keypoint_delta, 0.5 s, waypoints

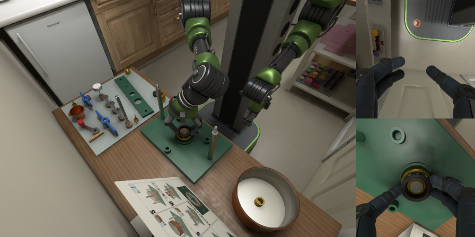R -4 563 377, 0 100 1, 100 0 -4, 42, tips 0 -29 145, 12 29 146, -12 30 146. L 297 701 518, 0 100 0, 72 0 70, 34, tips 0 26 146, 12 -25 147, -12 -25 147. Base. Camera 1429, -3 80 60, 100 4 0

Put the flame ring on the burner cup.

R500504500515500499485500500t500515496i500487497m500487497 L500500500503500503497500497t500500500i500500500m500500500 B500500500
